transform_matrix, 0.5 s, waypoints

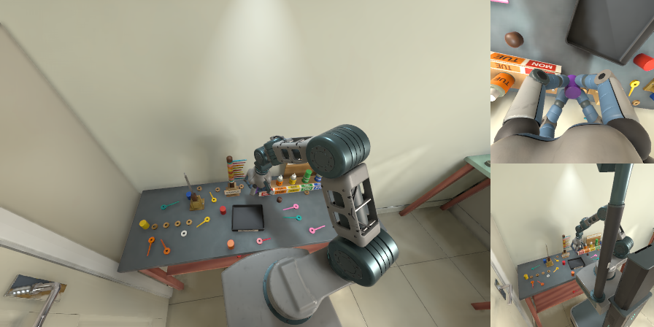R 480 -15 85, 14 8 -99, 58 80 15, 21, tips 0 -20 156, 20 0 157, 0 20 157, -20 0 157. Base. Camera 17 145 788, 66 -16 -73, -23 -97 0
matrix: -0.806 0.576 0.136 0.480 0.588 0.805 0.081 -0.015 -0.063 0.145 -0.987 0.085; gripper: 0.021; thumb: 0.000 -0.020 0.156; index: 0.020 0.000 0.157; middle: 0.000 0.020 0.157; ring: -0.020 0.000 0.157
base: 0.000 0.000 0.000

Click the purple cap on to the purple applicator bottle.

matrix: -0.737 0.666 0.114 0.460 0.674 0.737 0.053 -0.196 -0.049 0.116 -0.992 0.141; gripper: 0.006; thumb: 0.000 0.015 0.131; index: -0.030 0.000 0.109; middle: 0.000 -0.031 0.109; ring: 0.031 0.000 0.110
